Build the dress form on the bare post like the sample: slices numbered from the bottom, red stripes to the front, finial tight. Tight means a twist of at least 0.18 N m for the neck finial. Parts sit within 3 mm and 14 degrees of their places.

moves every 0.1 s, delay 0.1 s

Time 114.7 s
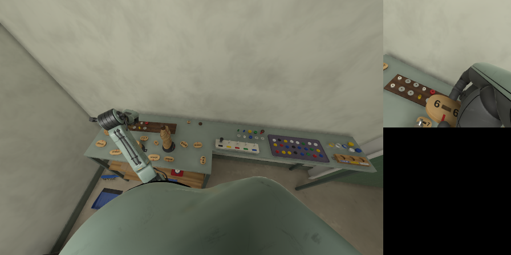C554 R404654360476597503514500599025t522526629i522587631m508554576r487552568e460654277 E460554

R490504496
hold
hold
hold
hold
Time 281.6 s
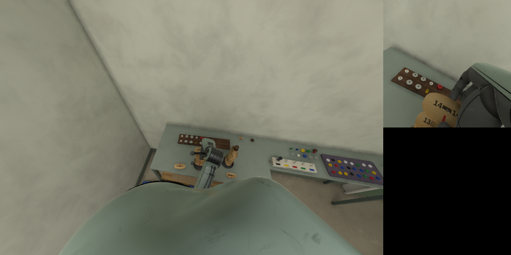C554 R517695342482598503518500598026t522525629i522587631m508554576r486552567e492667236 E460554

R502506502
R501504503
R500505502
R500509501
R500518501
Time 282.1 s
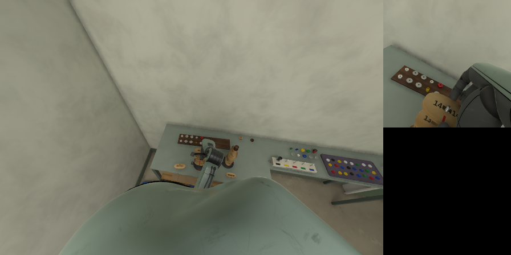C554 R518699343482598503518500598026t522525629i522587630m508554576r486552567e491667236 E460554

R500524500500500501500
R500522500
R501517500
R500513500
R500510500
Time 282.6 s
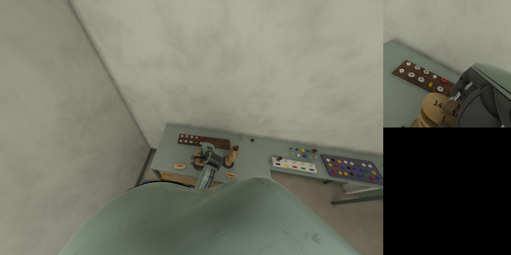C554 R518709342481598503518500598026t522525629i522587630m508554576r486552567e490667234 E460554

R500506500
hold
hold
R500500500500500501500t500503499i500497499
Rt500499500i500499500
R500499500i500501500
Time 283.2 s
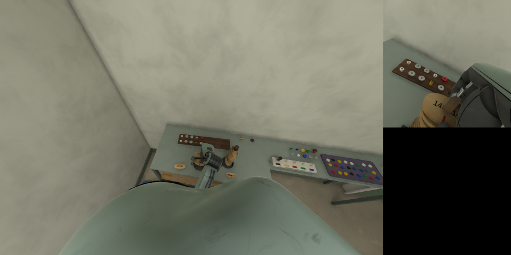C554 R518710342480598503518500598026t522525629i522587630m508554576r486552567e490667234 E460554

R500497500t500499500
R502492500t500499500i500501500
R506487498t500498500i500501500
R511484491500503500500t499495506i499505505m500500501r500500501
R514483482500506499500t495493511i498505508m500499506r500498506
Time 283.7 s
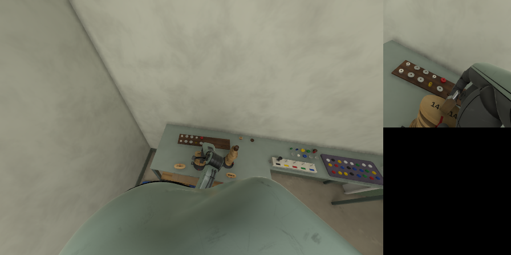C554 R520706341480598504518500598030t522522629i522589631m508554576r486552567e490667234 E460554

R513487467500508499500t497495508m500498509r500497508
R511491455500510500500t499498503i499503504m500498509r500497508
R507498452499511500500m500500507r500499506
R503503456499510499500i500501501m500501505r500500504
R502506468499507499500
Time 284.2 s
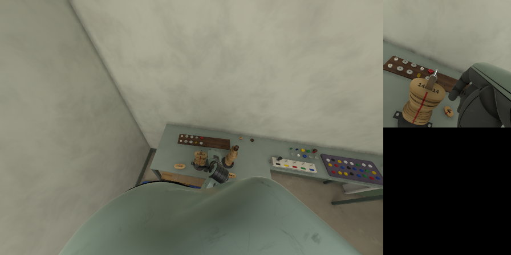C554 R526701321482598507536500593038t520516638i520596640m508552587r487548578e477664219 E460554

R501506480499504500500
R501504491r500500501
hold
hold
hold
